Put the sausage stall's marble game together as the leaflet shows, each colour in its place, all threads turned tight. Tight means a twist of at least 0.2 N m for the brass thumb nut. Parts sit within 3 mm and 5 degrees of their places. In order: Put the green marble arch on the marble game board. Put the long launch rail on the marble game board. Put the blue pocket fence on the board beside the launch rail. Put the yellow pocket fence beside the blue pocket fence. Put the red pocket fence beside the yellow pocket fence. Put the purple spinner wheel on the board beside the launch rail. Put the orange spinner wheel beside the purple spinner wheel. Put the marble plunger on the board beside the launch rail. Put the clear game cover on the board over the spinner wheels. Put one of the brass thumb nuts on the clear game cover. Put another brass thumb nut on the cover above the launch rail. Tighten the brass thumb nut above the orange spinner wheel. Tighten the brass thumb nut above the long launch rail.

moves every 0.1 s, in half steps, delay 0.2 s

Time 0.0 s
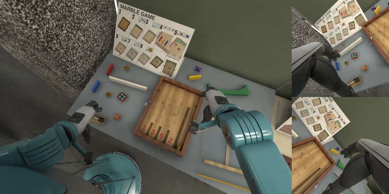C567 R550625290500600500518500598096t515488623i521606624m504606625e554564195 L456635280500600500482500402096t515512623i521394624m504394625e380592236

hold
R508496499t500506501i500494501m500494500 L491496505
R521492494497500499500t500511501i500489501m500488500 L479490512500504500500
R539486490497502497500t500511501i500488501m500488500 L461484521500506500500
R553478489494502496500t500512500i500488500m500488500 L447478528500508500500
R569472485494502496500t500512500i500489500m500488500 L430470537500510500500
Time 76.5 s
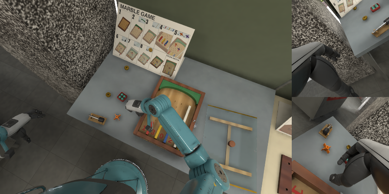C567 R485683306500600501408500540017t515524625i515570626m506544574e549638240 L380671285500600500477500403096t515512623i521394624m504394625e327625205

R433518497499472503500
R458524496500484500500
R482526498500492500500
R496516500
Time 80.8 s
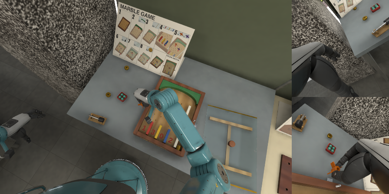C567 R500675316500600500433500574002t515533624i516557626m506545563e551637239 L380671285500600500477500403096t515512623i521394624m504394625e327625205

R590528530500540500500
R563540521501534497500
R536546510501524497500
R514542503
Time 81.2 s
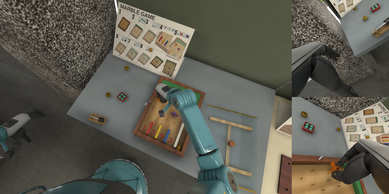C567 R521679323499600500459500591002t515533624i516557626m506545563e556634234 L380671285500600500477500403096t515512623i521394624m504394625e327625205

R503528501
R500514500
hold
hold
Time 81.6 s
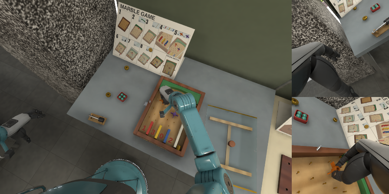C567 R525686324500600500466500594002t515533624i516557626m506545563e554637233 L380671285500600500477500403096t515512623i521394624m504394625e327625205

Rt503512497m500501500
R500500500500502500500
R500498500500506500500
R500498500502510499500
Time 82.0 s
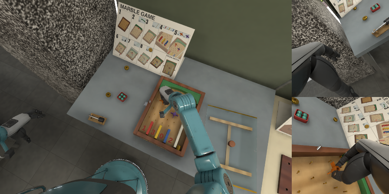C567 R525686324500600500466500594003t515533624i516557626m506545563e554637233 L380671285500600500477500403096t515512623i521394624m504394625e327625205

R500500500503514501500
R500500500503514501500
R500498500502514499500
R500498500504514499500
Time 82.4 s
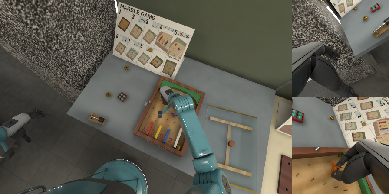C567 R525686324500600501472499596003t515533624i516557626m506545563e553638231 L380671285500600500477500403096t515512623i521394624m504394625e327625205

R500500500504514500500
R500500500503512501500
R500504500502508499500
R500510500
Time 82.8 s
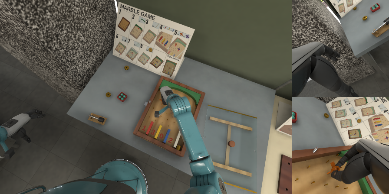C567 R525686324500600503482497598003t515533624i516557626m506545563e550640229 L380671285500600500477500403096t515512623i521394624m504394625e327625205

R500512500
R500512500
R500512500
R500512500
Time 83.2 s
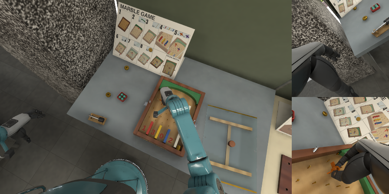C567 R525688324500600504486496599003t515533624i516557626m506545563e549641229 L380671285500600500477500403096t515512623i521394624m504394625e327625205

R500510500
R500510500
R500512500
R500512500
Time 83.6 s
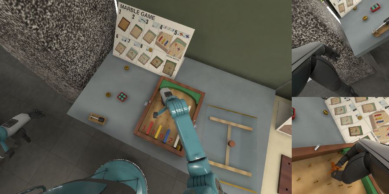C567 R525690324501600504486496599003t515533624i516557626m506545563e548642229 L380671285500600500477500403096t515512623i521394624m504394625e327625205

R500512500
R498510501
hold
R500502500
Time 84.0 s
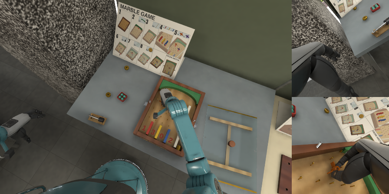C567 R525692324501600504486496599003t515533624i516557626m506545563e548642229 L380671285500600500477500403096t515512623i521394624m504394625e327625205

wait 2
R499504498498500501500t501506498i501494498
Rt500499500i500499500
Ri500501500
R500502500t500498500i500501500
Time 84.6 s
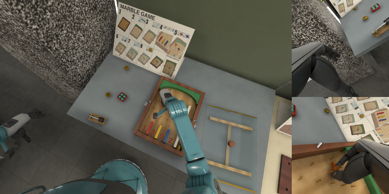C567 R525693324500600504486496599003t515533624i516557626m506545563e548642229 L380671285500600500477500403096t515512623i521394624m504394625e327625205

R500500500t501498500i500502500
R500496500t501497500i500503500
R500480500t500492500i499511499m500498503
R500462500500496500500t500491500i499512499m500499504
